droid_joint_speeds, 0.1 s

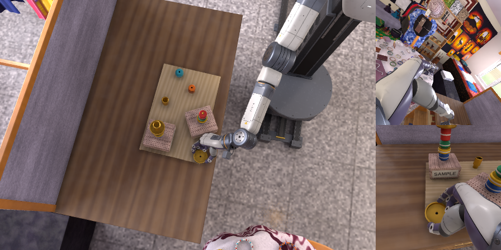R joints 47 15 -6 29 -35 -64 135, 687 -519 22, 51 -24 -83, -43 -90 0, 33, tips 15 13 124, 16 79 125, 6 43 67, -10 41 59, -21 40 53. L joints 52 13 -18 117 38 -74 92, 586 18 552, 25 -95 -20, -97 -26 -2, 96, tips 15 12 123, 21 -106 124, 4 -106 125, -13 -107 122, -28 -104 102. Torso joints 843. Camera 947 -542 1409, -26 -4 -96, -20 98 2

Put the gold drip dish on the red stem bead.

[-0.34, 0.08, 0.12, 0.97, 0.19, -0.44, -0.50, 0.81, 0.000, 0.000, 0.000, 0.000, 0.000, 0.000, 0.010, 0.000, -0.014, 0.000, 0.000, 0.000, -0.002, 0.005, -0.012, 0.00, 0.00, 0.00, 0.02, 0.00, -0.01, 0.01, 0.00, 0.000, 0.000, 0.000, 0.000, 0.000, 0.000, 0.000, 0.000, 0.000, 0.000, 0.000, 0.000, 0.000, 0.000, 0.000, 0.001]
